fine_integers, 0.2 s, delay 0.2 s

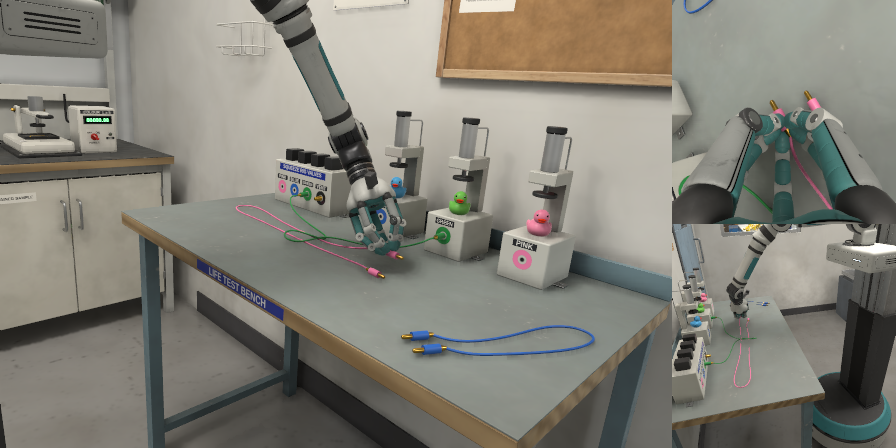R 587 -375 53, -15 -58 -80, 19 78 -60, 10, tips 0 -11 145, 11 -4 145, 9 10 146, -10 10 146, -11 -3 145. Base. Camera -247 -849 358, 78 57 -27, 60 -79 7
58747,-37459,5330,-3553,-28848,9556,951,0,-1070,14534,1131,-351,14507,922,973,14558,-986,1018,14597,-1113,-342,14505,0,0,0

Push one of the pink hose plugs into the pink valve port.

59969,-33054,8168,-1233,-29500,9769,0,0,-907,14455,845,-256,14369,516,750,14352,-526,790,14337,-793,-284,14305,6,0,2
